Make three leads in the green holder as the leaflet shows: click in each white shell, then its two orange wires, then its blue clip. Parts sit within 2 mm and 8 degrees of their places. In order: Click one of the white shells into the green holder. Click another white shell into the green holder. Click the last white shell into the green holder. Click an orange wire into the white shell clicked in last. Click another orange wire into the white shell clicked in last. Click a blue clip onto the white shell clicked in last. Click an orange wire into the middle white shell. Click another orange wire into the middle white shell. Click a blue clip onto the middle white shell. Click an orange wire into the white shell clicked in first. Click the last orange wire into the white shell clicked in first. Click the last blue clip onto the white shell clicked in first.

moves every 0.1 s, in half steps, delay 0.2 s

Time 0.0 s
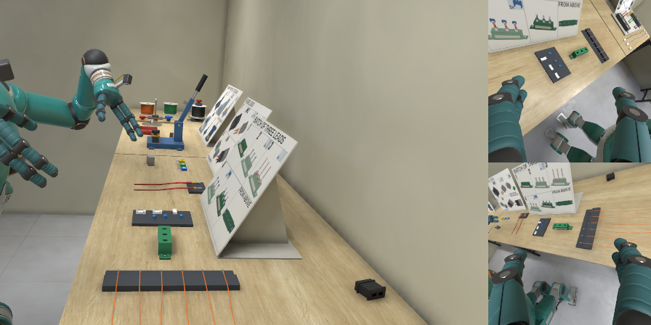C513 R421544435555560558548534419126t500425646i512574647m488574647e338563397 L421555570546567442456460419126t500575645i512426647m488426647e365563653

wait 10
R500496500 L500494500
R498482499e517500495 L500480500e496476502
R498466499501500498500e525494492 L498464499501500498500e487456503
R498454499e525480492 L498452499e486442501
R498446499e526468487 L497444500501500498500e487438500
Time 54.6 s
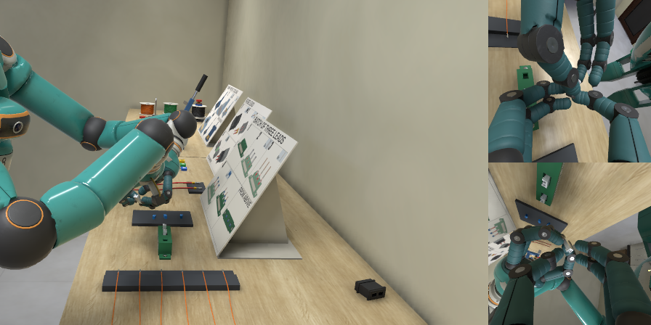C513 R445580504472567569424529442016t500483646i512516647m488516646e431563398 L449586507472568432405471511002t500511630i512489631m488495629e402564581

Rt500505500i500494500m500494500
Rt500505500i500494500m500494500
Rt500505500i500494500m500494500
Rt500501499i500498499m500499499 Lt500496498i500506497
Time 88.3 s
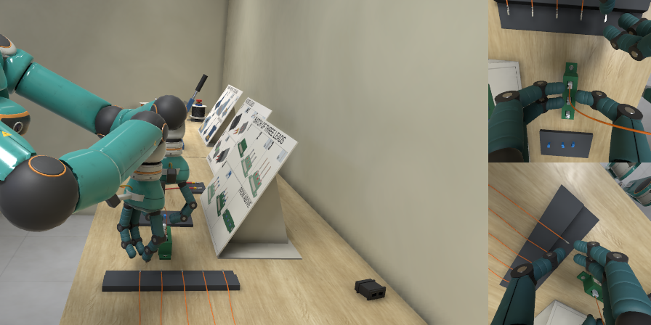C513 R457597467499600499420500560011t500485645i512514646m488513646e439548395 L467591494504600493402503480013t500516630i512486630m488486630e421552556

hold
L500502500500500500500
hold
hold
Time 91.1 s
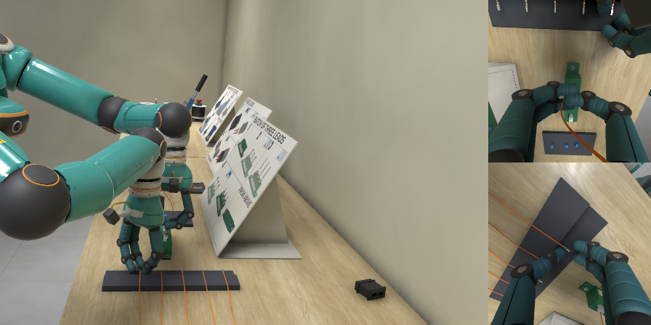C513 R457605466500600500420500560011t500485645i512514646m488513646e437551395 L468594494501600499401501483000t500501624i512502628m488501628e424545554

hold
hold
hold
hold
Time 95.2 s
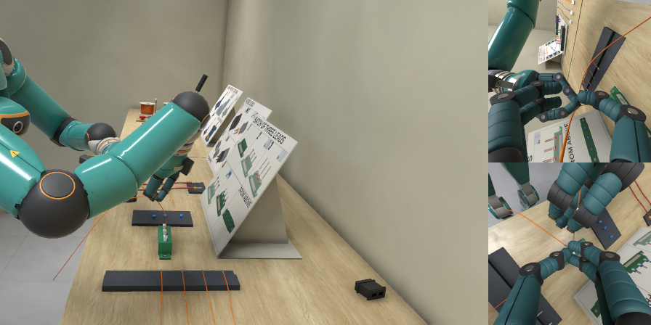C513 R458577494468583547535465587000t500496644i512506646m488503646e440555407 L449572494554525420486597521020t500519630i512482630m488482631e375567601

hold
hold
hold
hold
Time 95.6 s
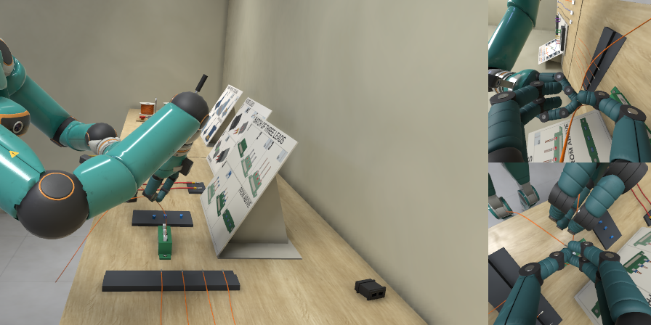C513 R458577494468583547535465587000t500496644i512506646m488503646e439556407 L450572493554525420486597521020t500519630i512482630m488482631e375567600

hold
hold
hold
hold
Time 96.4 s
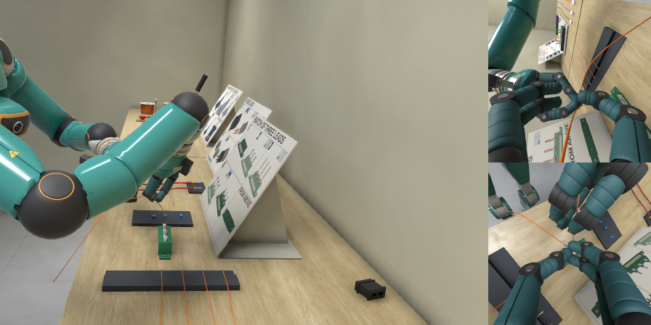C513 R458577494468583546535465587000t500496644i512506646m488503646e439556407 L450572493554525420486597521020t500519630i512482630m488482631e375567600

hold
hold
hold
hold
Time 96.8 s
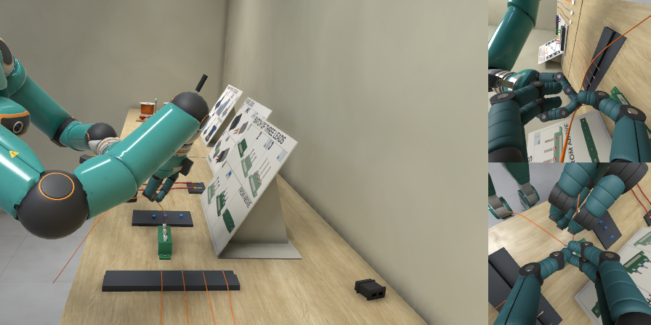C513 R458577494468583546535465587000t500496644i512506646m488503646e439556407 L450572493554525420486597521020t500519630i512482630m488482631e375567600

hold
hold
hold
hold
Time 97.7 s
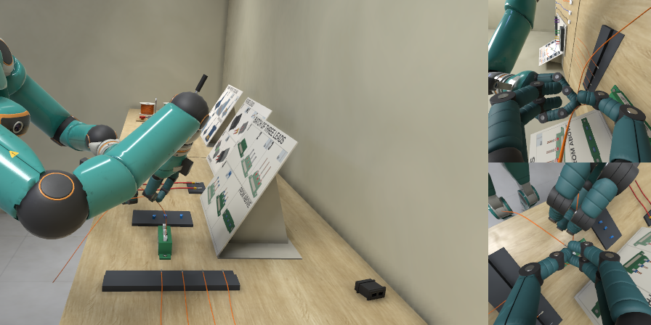C513 R458577494468583546535465587000t500496644i512506646m488503646e439556407 L450573493554525419491597524018t500518629i512482630m488483631e376566601

L509510489t500501500i500501500m500501500
L507504488t500499500i500502500m500502500
L505502491t500497499i500503499m500503499
Lt500500501i500501500m500500501
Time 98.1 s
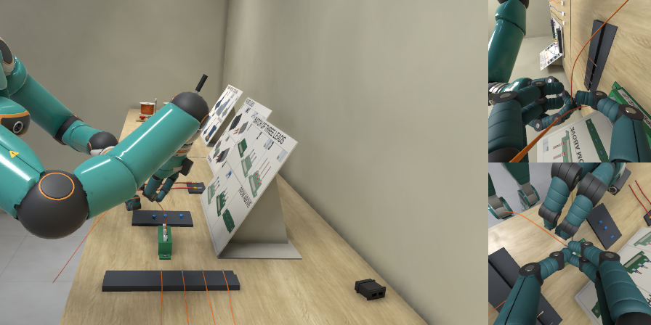C513 R458577494468583546535465587000t500496644i512506646m488503646e439556407 L451577492553524419502596529014t500516629i512485630m488485630e377566600

L501500498t500498500i500501500m500501500
Lt500501501m500500501
Lt500498499i500502499m500502499
Lt500500501i500500501m500500501
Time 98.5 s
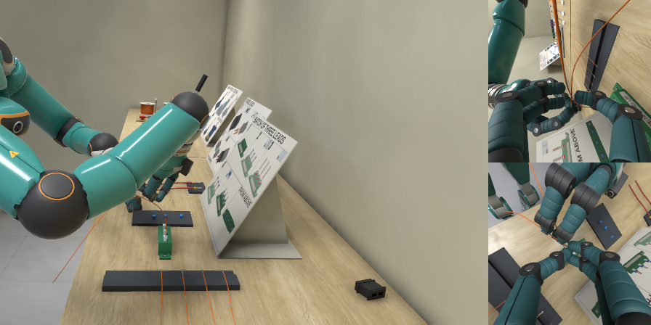C513 R458577494468583546535465587000t500496644i512506646m488503646e439556407 L452577491553524419501596529011t500515629i512487630m488487630e378567599

Lt500495501i500504501m500505501
Lt500496501i500504501m500504501
Lt500495500i500505500m500505500
Lt500496500i500505500m500506500
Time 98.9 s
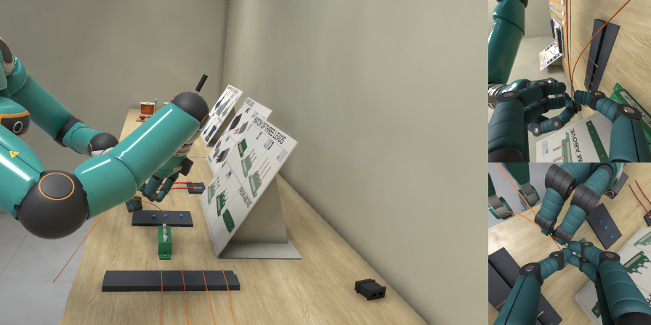C513 R458577494468583546535465587000t500496644i512506646m488503646e439556407 L452577491554524419501596529009t500514630i512487631m488488631e378567599

Lt500496500i500505500m500506500
Lt500496500i500505500m500506500
Lt500500499i500506499m500506499
Lt500498498i500502498m500502498
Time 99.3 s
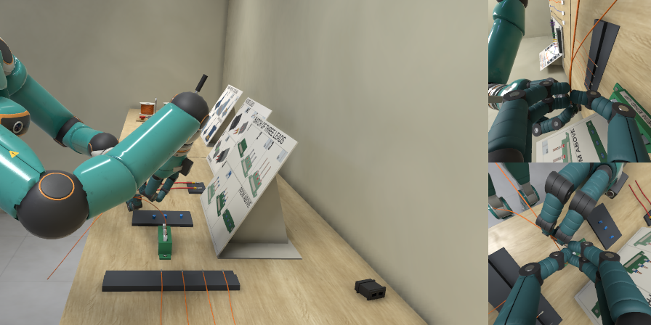C513 R458577494468583546535465587000t500496644i512506646m488503646e439556407 L452577491554524419501596529000t500508630i512493631m488494631e378567599

Lt500496497i500504497m500503497
hold
Lt500495497m500503498
Lt500495497m500504498
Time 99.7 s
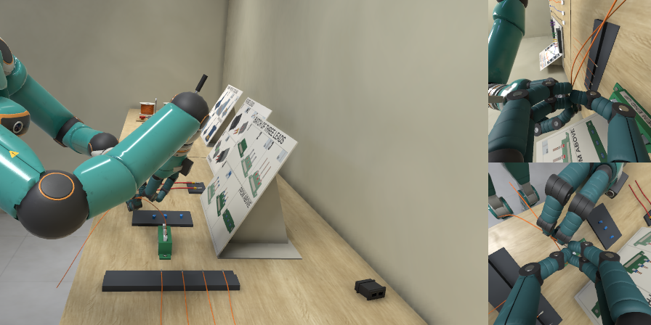C513 R458577494468583546535465587000t500496644i512506646m488503646e439556407 L452577491554524419501596529000t500508630i512495631m488497631e378567599

L500500500t500494497i500504498
L499500502
L497500503t500496498i500503498m500503498
hold
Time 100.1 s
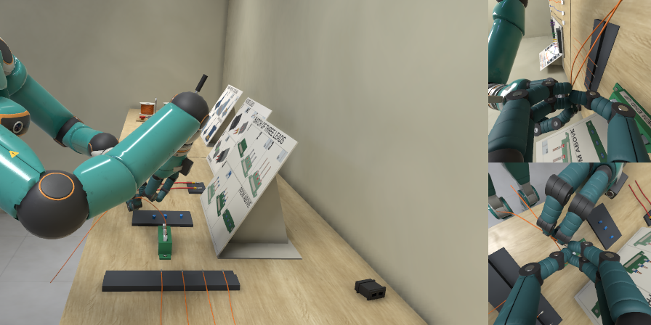C513 R458577494468583547535465587000t500496644i512505646m488503646e439556407 L452577491554524419501596529000t500508630i512495631m488497631e378567599

Rt500505498i500496498
Rt500503499i500499499m500498499 Lt500495497i500504497m500504497
Rt500502499
Ri500499500m500499500
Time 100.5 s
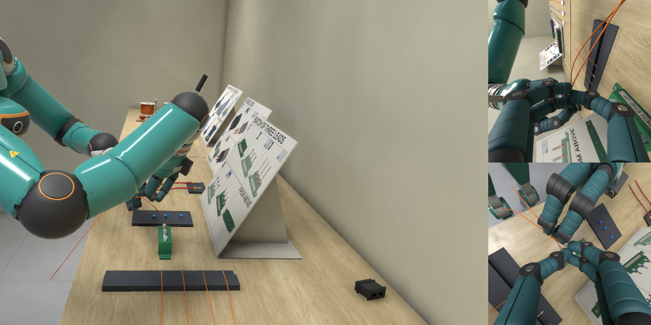C513 R458577494468583547535465587000t500495644i512506646m488503646e439556407 L452577491553524419501596529000t500507630i512495631m488497631e378567599

Rt500501500i500499500m500499500
Rt500499500i500499500m500501500
Rt500498500i500501500m500502500
Rt500497500i500503500m500503500
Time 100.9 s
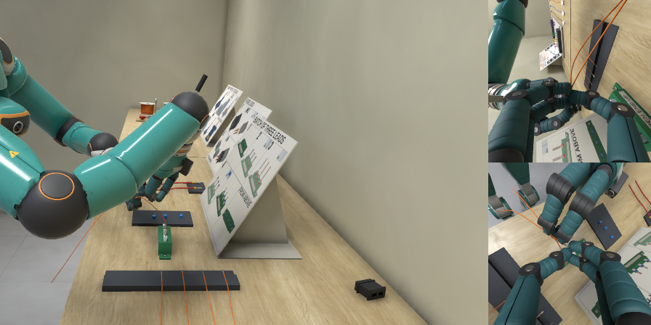C513 R458577494468583547535465587000t500495645i512507646m488504646e439556407 L452577491553524419501596529000t500507630i512495631m488497631e378567599

Rt500496500i500505500m500504500
Rt500494500i500507500m500507500
Rt500494500i500507500
Ri500503500m500505500
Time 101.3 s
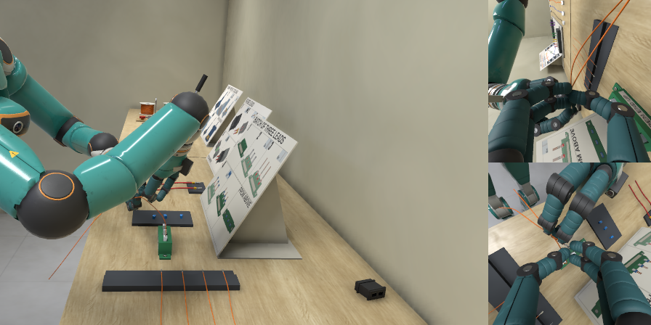C513 R458577494468583546535465587000t500492645i512509646m488506646e439556407 L452577491553524419501596529000t500507630i512495631m488497631e378567599

hold
hold
R503496500
R506492499
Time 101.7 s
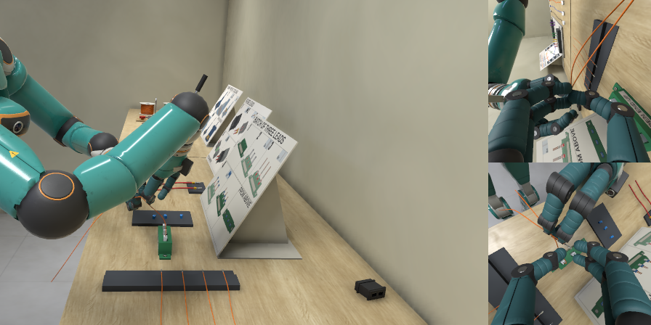C513 R458577494468583546535465587010t500486645i512514646m488512646e439556407 L452577491553524419501596529000t500507630i512495631m488496631e378567599

R511488493501498498500
R516484487502496494500
R520482470501488483500
R518486453500476472500 L502500501
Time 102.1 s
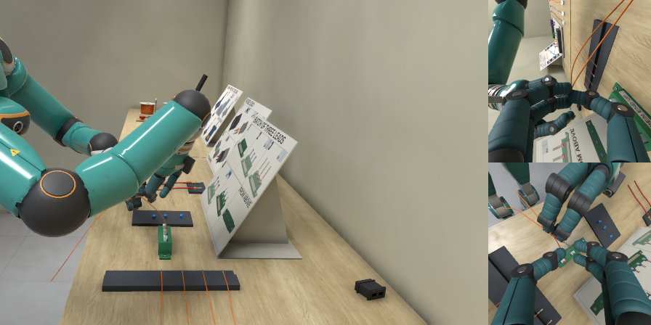C513 R459576493468583547534464587010t500486645i512514646m488513646e440555407 L452577491554524419501596529000t500507630i512495631m488496631e378567599

R507502441499466463500 L506502502494498508500
R491522438497460459500 L513504503485494519500
R471544443497458456500 L522508505468490536500
R457560452494456457500 L531512510456486552500
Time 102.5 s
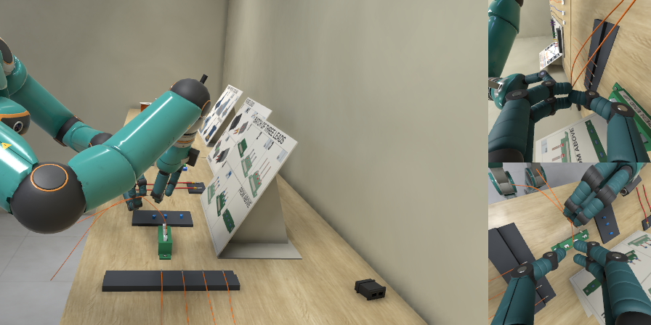C513 R462574484477587543512459590010t500486645i512514646m488513646e439552400 L452577491553524419499596528000t500507630i512495631m488496631e378566600

R459566472490456458500 L537514512451484561500
R469560490489456460500 L537514512450484562500
R481550511489460466500 L531514510455488556500
R491542521488464470500 L525512507461490548500
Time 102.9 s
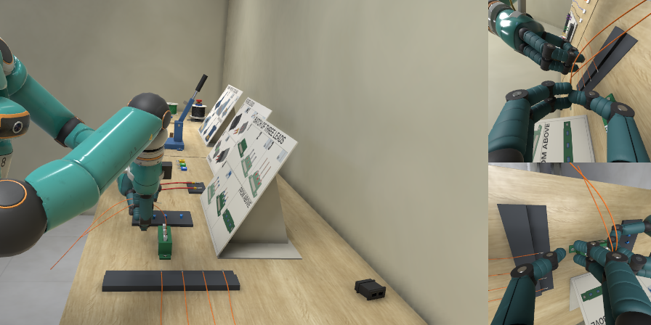C513 R455585473494593535470465589010t500486645i512514646m488513646e432555388 L458579493554518418464593497000t500507630i512495631m488496631e379567599

R496538527487466471500 L522516508461490548500e566420514
R496540530485464470500 L515524507455490556500e566422507
R497538529486464473500 L508524506451490561500e545452495
R497528523488474480500 L502528501450492562500e527482489
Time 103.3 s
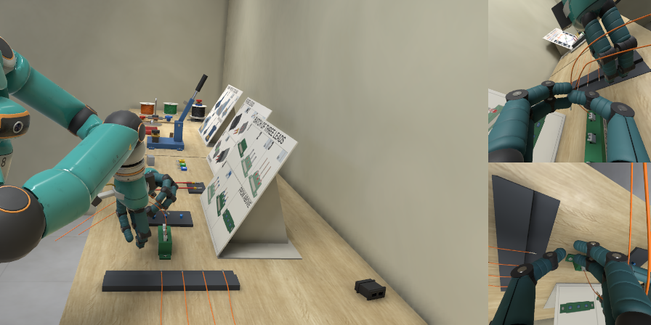C513 R453594476506596529442480579010t500486645i512514646m488513646e431557390 L464581495555513417436570469000t500507630i512495631m488496631e390556601

R497516513492484488500 L498526499453494558500
R498508506 L498520499466496542500t500497498i500503498m500503498
L501510498480498525500
L500506500490500512500
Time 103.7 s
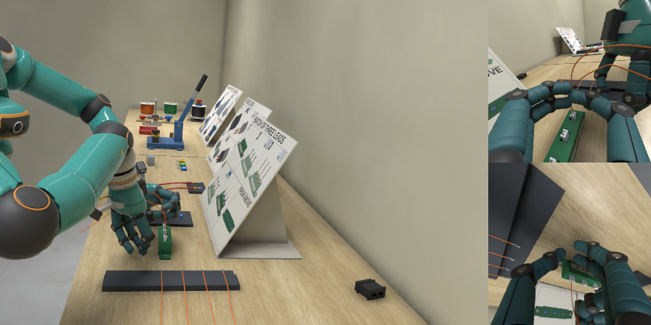C513 R452601481518596523424499565010t500486645i512514646m488513646e433558395 L465587496555507417418522447000t500507630i512495631m488496631e397549599

hold
hold
hold
hold
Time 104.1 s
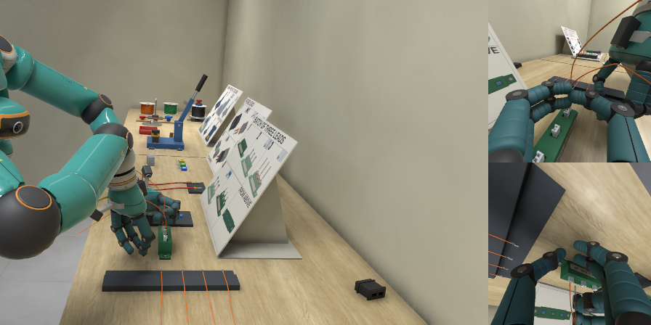C513 R452602482518596522423500563010t500486645i512514646m488513646e434558395 L465589495555504417417500445000t500507629i512495631m488496631e398549598

hold
hold
Lt500496498i500504498m500504498
Lt500495497m500505497
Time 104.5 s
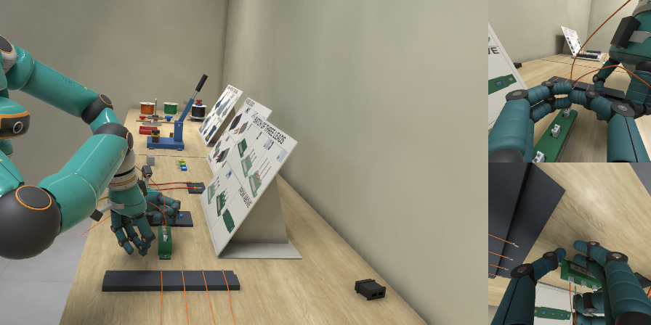C513 R452602482518596522423500563010t500486645i512514646m488513646e434558395 L465589495555504417417500445000t500507629i512495631m488496631e398549598

hold
hold
hold
hold
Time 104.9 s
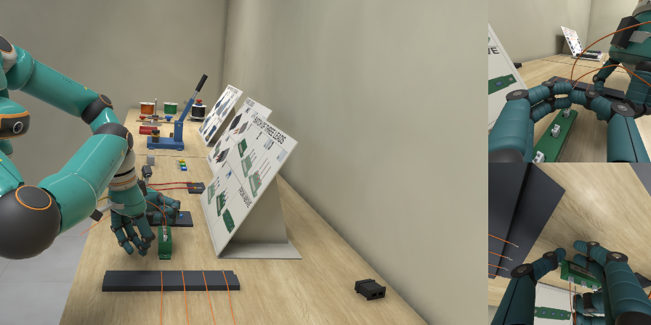C513 R452602482518596522423500563010t500486645i512514646m488513646e434558395 L465589495555504417417500445000t500507629i512495631m488496631e398549598

hold
hold
hold
hold
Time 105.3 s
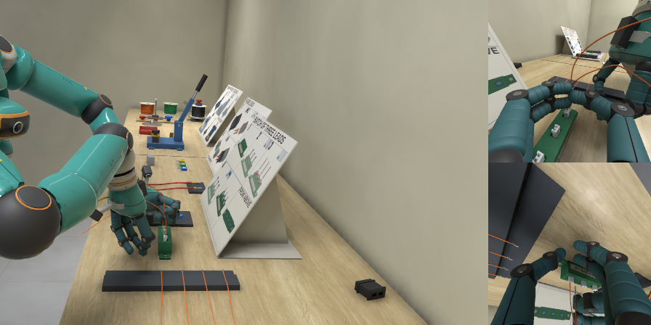C513 R452602482518596522423500563010t500486645i512514646m488513646e434558395 L465589495555504417417500445000t500507629i512495631m488496631e398549598

hold
hold
hold
hold
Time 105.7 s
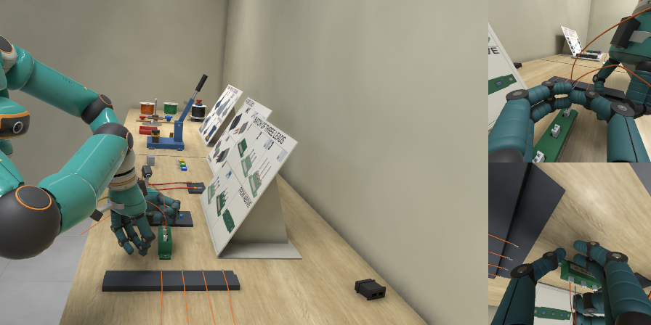C513 R452602482518596522423500563010t500486645i512514646m488513646e434558395 L465589495555504417417500445000t500507629i512495631m488496631e398549598

hold
hold
hold
hold
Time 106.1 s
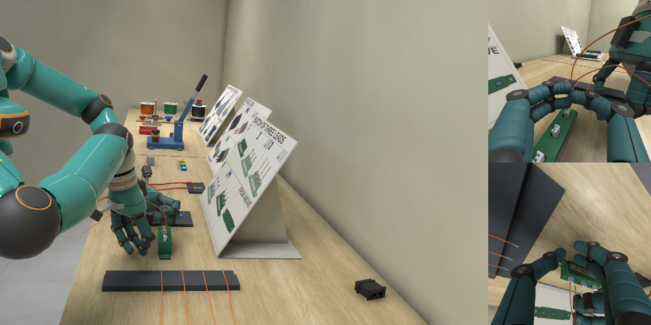C513 R452602482518596522423500563010t500486645i512514646m488513646e434558395 L465589495555504417417500445000t500507629i512495631m488496631e398549598

L506504499499500494500
L510506500498502490500
L508504499498502493500
hold
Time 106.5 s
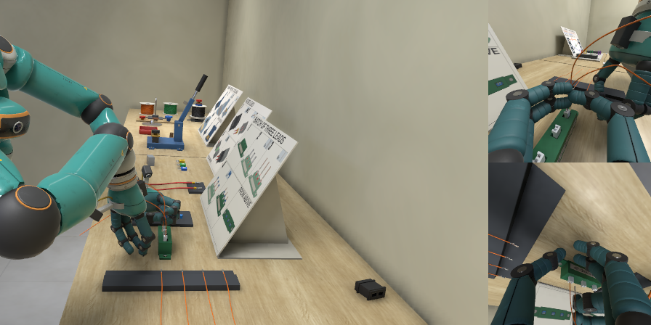C513 R452602482518596522423500563010t500486645i512514646m488513646e434558395 L466589496556503417417501444000t500507629i512495631m488496631e398550598

hold
hold
hold
hold
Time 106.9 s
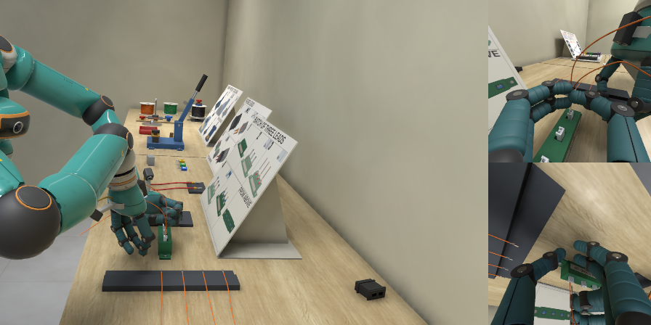C513 R452602482518596522423500563010t500486645i512514646m488513646e434558395 L467590495555501416416503445000t500507629i512495631m488496631e399550596

hold
L499502502
L500504503498498499500
L499504504
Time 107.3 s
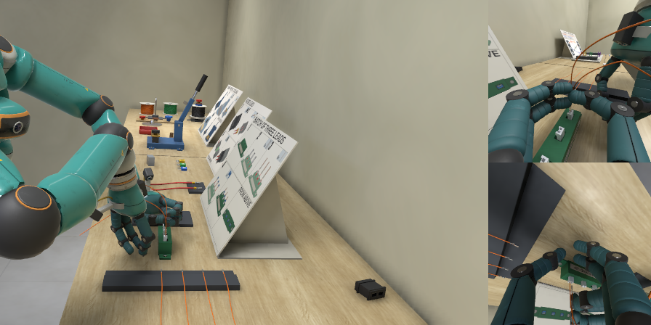C513 R452602482518596522423500563010t500486645i512514646m488513646e434558395 L467590495555501416416503445000t500507629i512495631m488496631e399550597

L499504502
L499506502
L500508500499500502500
L500506500
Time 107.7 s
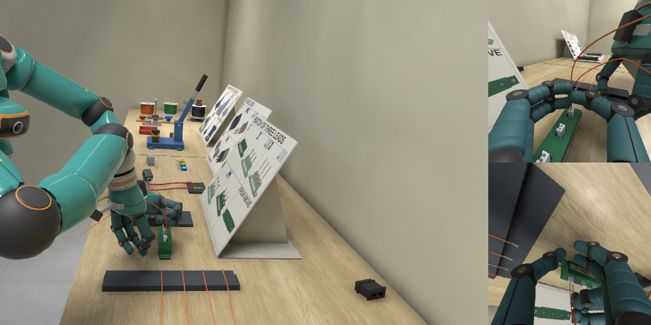C513 R452602482518596522423500563010t500486645i512514646m488513646e434558395 L467590496556500417417504444000t500507629i512495631m488496631e399551597

L500508500
hold
hold
hold
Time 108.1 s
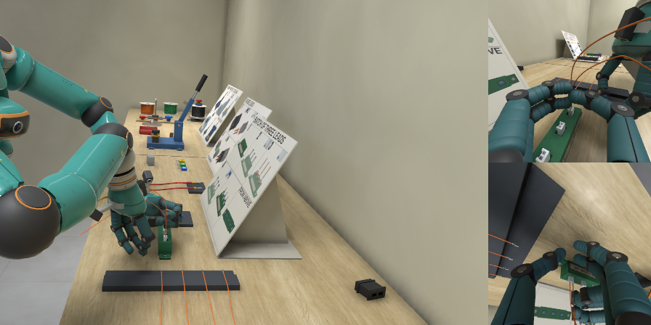C513 R452602482518596522423500563010t500486645i512514646m488513646e433558395 L467591496556499417417503444000t500507629i512495631m488496631e399551596

L500506500
L500502500
L502500501500500500500
L502496501
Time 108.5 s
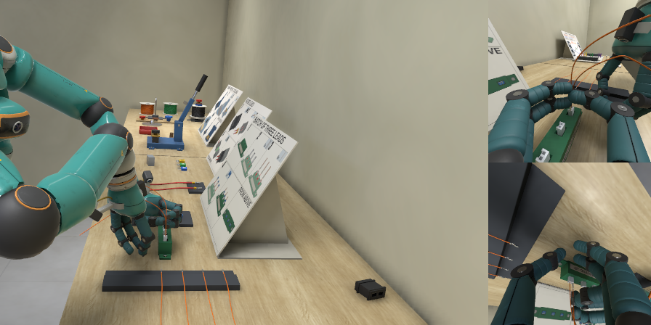C513 R452602482518596522423500563010t500486645i512514646m488513646e433558395 L467591496556499417417503444000t500507629i512495631m488496631e399551596

hold
L502498501
L502504501
L500506500
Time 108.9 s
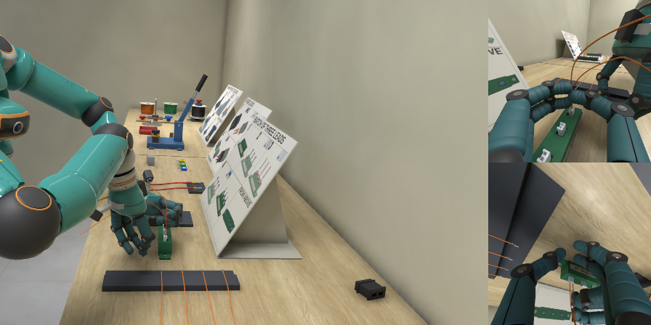C513 R452602482518596522423500563010t500486645i512514646m488513646e434558395 L467591496556500417417503444000t500507629i512495631m488496631e399551596

L500506500
L500508500
hold
L497508500502500501500
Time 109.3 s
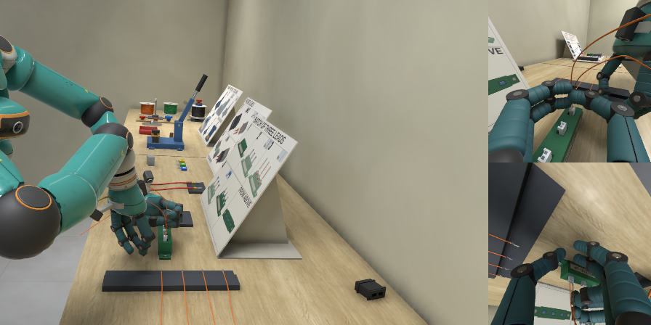C513 R452602482518596522423500563010t500486645i512514646m488513646e434558395 L467591496556499417417503444000t500506629i512495631m488496631e399551596

hold
hold
L500506500
hold
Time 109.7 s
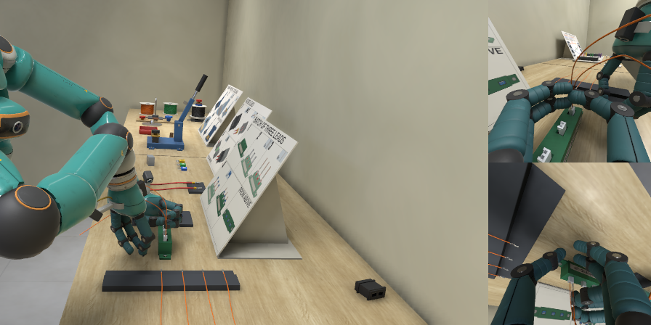C513 R452602482518596522423500563010t500486645i512514646m488513646e434558395 L467591496556499417417503444000t500506629i512495631m488496631e399551596

L500504500
L499502502
L499500502500500500500
L500496500
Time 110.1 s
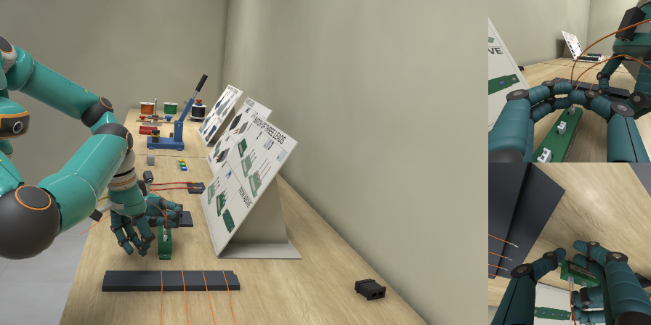C513 R452602482518596522423500563010t500486645i512514646m488513646e433558395 L467591496556499417417503444000t500506629i512495631m488496631e399551596

L498494499
L497496497
L497500497
L500502497
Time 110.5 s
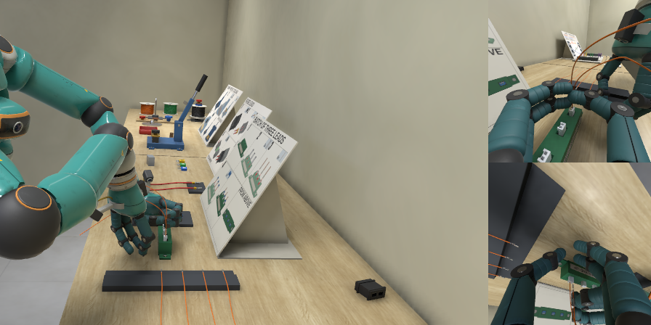C513 R452602482518596522423500563010t500486645i512514646m488513646e434558395 L467590496556499417417503444000t500506629i512495631m488496631e399551597

L500506497
L498508499
L500508500
hold
